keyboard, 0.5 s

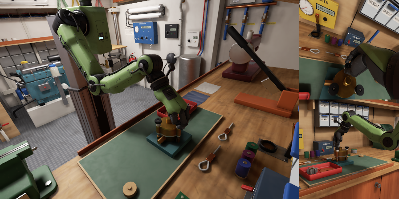R 83 324 411, 14 99 7, 48 0 -88, 15, tips 15 30 124, 24 59 125, 5 60 124, -10 43 56. Camera 1347, -3 48 88, 100 6 0

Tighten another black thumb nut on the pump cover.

> z14 thumb -1 -19 4 index 1 13 2 middle 0 13 3 ring 0 -1 3
